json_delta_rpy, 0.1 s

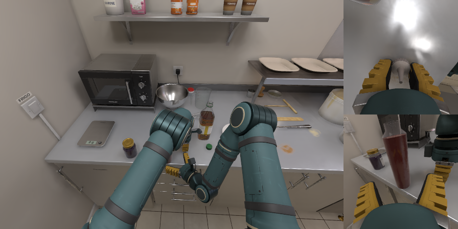R 473 0 79, 74 64 -18, 65 -76 -1, 81. L 621 -50 15, 0 -1 -100, -99 -12 0, 35. Camera 94 4 712, 76 3 -65, 4 -100 0

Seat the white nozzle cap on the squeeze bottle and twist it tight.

{"left": {"position": {"x": -0.4, "y": 0.0, "z": 1.9}, "grip": 0.26}}
